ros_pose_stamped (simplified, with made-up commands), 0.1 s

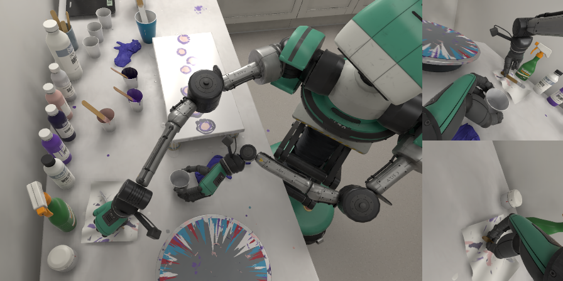R 713 -406 24, -26 -20 -94, 92 -34 -18, 0, tips 15 38 124, 24 50 125, 7 51 124, -10 43 56, -22 42 51. L 513 -321 57, 30 -83 -46, -94 -34 1, 49, tips 15 -14 124, 21 -78 126, 4 -77 125, -12 -73 121, -27 -90 109. Camera 803 -99 901, -47 -23 -85, -54 84 7
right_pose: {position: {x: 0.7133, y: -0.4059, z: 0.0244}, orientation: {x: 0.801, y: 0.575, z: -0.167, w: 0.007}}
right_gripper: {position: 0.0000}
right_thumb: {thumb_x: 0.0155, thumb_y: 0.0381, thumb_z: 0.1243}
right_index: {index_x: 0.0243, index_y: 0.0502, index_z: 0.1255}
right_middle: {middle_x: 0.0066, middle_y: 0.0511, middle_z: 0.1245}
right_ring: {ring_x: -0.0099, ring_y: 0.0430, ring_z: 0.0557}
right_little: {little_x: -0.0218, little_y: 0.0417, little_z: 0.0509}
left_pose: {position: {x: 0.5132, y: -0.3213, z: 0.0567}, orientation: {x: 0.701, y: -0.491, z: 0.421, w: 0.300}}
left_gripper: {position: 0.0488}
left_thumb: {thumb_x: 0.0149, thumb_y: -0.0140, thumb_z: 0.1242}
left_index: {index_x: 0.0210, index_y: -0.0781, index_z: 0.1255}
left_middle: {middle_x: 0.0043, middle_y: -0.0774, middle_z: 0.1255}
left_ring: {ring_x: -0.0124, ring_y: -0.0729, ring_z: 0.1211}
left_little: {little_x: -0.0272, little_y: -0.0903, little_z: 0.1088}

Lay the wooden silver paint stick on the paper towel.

right_pose: {position: {x: 0.7136, y: -0.4060, z: 0.0229}, orientation: {x: 0.800, y: 0.576, z: -0.168, w: 0.006}}
right_thumb: {thumb_x: 0.0155, thumb_y: 0.0371, thumb_z: 0.1243}
right_index: {index_x: 0.0243, index_y: 0.0512, index_z: 0.1255}
right_middle: {middle_x: 0.0066, middle_y: 0.0521, middle_z: 0.1245}
right_ring: {ring_x: -0.0100, ring_y: 0.0432, ring_z: 0.0553}
right_little: {little_x: -0.0212, little_y: 0.0409, little_z: 0.0519}
left_pose: {position: {x: 0.5131, y: -0.3215, z: 0.0566}, orientation: {x: 0.701, y: -0.491, z: 0.421, w: 0.300}}
left_gripper: {position: 0.0495}
left_thumb: {thumb_x: 0.0149, thumb_y: -0.0130, thumb_z: 0.1242}
left_index: {index_x: 0.0210, index_y: -0.0791, index_z: 0.1255}
left_middle: {middle_x: 0.0043, middle_y: -0.0784, middle_z: 0.1255}
left_ring: {ring_x: -0.0124, ring_y: -0.0739, ring_z: 0.1211}
left_little: {little_x: -0.0272, little_y: -0.0904, little_z: 0.1089}
